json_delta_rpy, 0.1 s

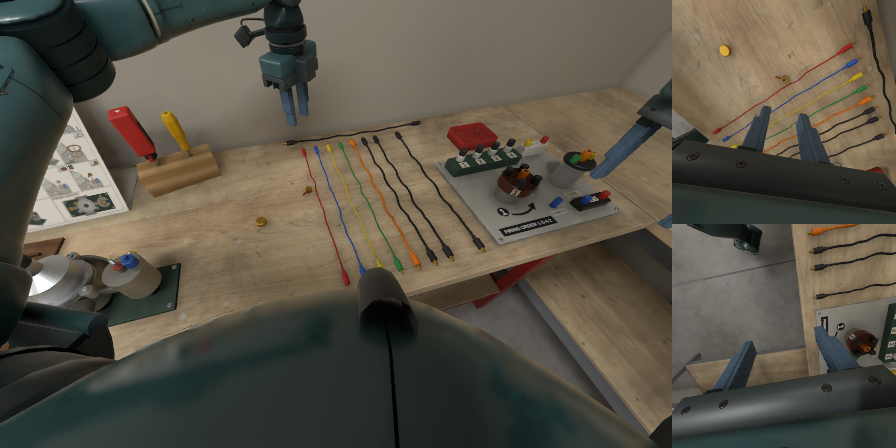R 366 -318 1102, -1 0 -100, 89 46 -1, 75. L 594 167 1034, 0 -1 -100, 93 -38 1, 34. Base. Head 8 53. Camera 103 11 1317, 60 9 -80, 15 -99 0

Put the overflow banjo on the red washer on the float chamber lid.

{"left": {"position": {"x": 0.0, "y": 0.0, "z": -21.6}}}
